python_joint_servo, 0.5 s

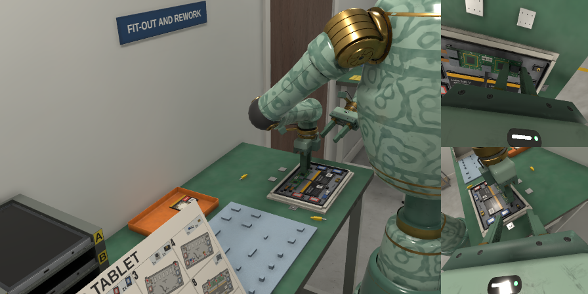R joints 48 5 -57 37 -99 86 -129, 454 28 105, -27 82 -51, 95 31 0, 50. L joints 41 30 -74 88 74 -92 -56, 392 154 33, 1 1 -100, 64 -77 0, 24. Torso joints 479. Base. Camera -778 769 717, 88 -23 -41, -28 -96 -5
right.servo_j([0.833, 0.090, -0.993, 0.645, -1.724, 1.495, -2.254])
right.gripper.move(0.050)
left.servo_j([0.722, 0.517, -1.291, 1.528, 1.292, -1.610, -0.974])
left.gripper.move(0.024)
torso.move(0.479)
base.move(0.000, 0.000, 0.000)

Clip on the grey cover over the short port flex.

left.servo_j([0.731, 0.524, -1.289, 1.543, 1.309, -1.626, -0.964])
left.gripper.move(0.006)
